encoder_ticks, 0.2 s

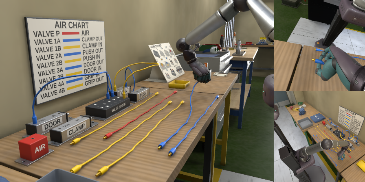R joints 42 53 33 83 -41 84 -153, 463 -246 81, 10 -37 -92, -95 25 -20, 3, tips 18 34 106, 18 58 108, 6 45 62, -10 42 56, -22 41 51. Torso joints 719. Base. Camera 167 1091 366, 45 -86 -24, -89 -46 -2
2521,2649,2425,2988,1584,3004,303,3,18,34,106,18,58,108,6,45,62,-10,42,56,-22,41,51,719,0,0,2048

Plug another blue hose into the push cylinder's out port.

2549,2619,2470,2976,1667,2971,337,0,19,41,102,20,48,102,6,45,63,-10,42,56,-21,41,51,719,0,0,2048
